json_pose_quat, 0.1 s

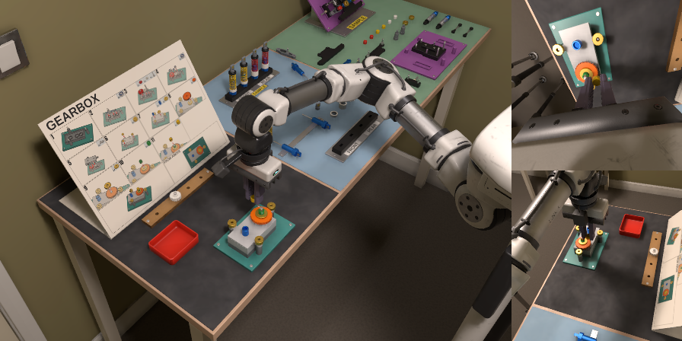R 597 321 102, 0 0 -100, 98 21 0, 14. Camera -7 815 952, 55 -45 -70, -64 -77 0
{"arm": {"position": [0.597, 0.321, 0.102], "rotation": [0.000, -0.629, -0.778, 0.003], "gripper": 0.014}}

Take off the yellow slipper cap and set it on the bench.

{"arm": {"position": [0.633, 0.323, 0.073], "rotation": [-0.001, -0.629, -0.778, 0.002], "gripper": 0.000}}
